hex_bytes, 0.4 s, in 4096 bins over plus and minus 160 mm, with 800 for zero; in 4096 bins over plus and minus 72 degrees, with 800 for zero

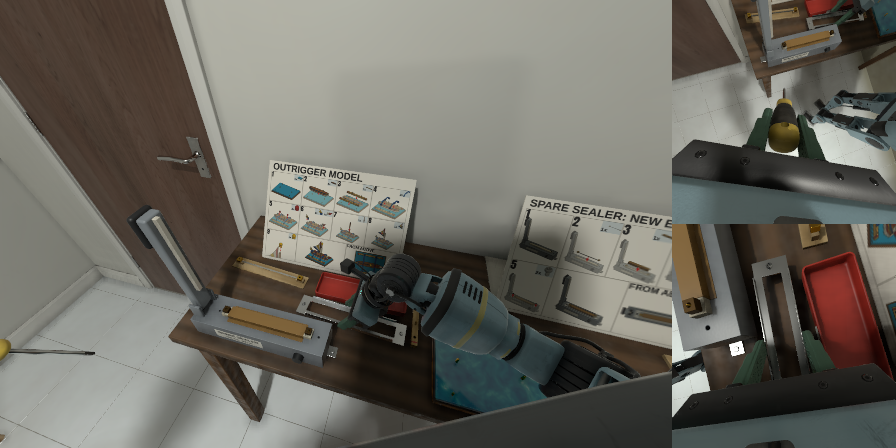R 28 600 354, -45 88 15, 32 0 95, 51. L -435 289 130, 33 88 34, 71 0 -71, 33. Base. Head -10 41. Camera 641, 0 66 75, 100 0 0

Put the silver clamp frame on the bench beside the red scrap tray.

78E8048D88008008009EB800800800800800800FFF800800800800800
